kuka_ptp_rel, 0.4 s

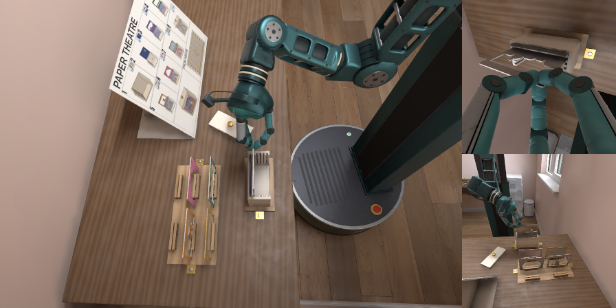R joints 10 5 116 58 -87 141, 443 101 171, 8 45 -89, -62 -68 -40, 0, tips 0 -6 151, 5 3 151, -8 5 151. Torso joints 727. Base. Camera 475 396 788, 3 -41 -91, -98 15 -10

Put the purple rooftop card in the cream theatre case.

PTP_REL {A1 1.36, A2 -0.64, A3 -1.66, A4 2.22, A5 0.89, A6 -2.31}
GRIP(21.6)
